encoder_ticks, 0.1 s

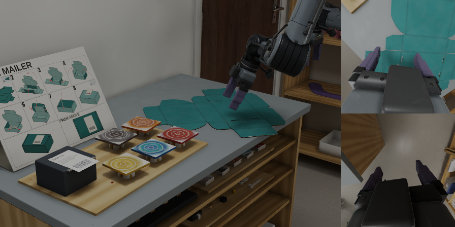R joints -3 -2 27 101 0 -97 -27, 369 -415 945, 0 0 -100, 0 -100 0, 94. L joints 2 34 -55 109 36 -83 69, 369 208 934, 33 25 -91, 71 -70 6, 94. Torso joints 718. Base. Camera -554 1672 1548, 59 -72 -36, -77 -63 1
2009,2027,2357,3195,2050,944,1736,94,2072,2429,1419,3289,2460,1105,2835,94,718,0,0,2048

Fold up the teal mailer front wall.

2009,2027,2357,3196,2050,944,1737,94,2047,2470,1399,3328,2499,1115,2868,94,718,0,0,2048
